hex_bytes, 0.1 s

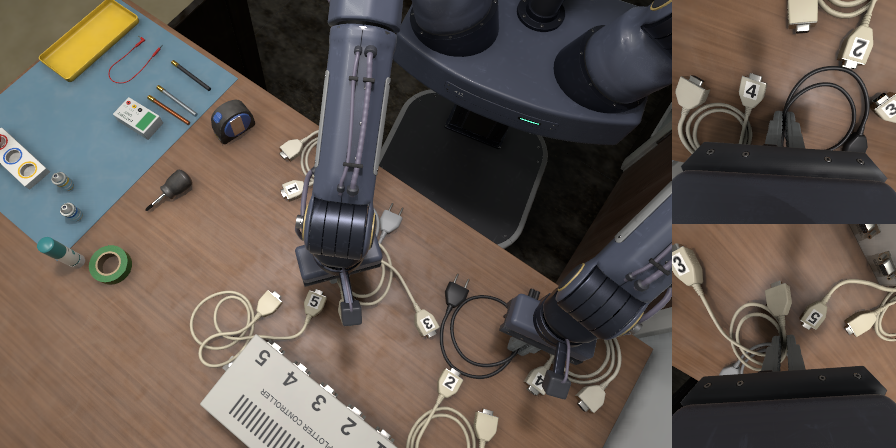R 5 729 181, 0 100 0, -97 0 -26, 9. L 284 755 75, -6 99 -13, -91 0 42, 5. Camera 771, 0 94 34, 100 0 0

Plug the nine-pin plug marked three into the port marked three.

81E7BD80D80480293BEFE800800800800800800F2F
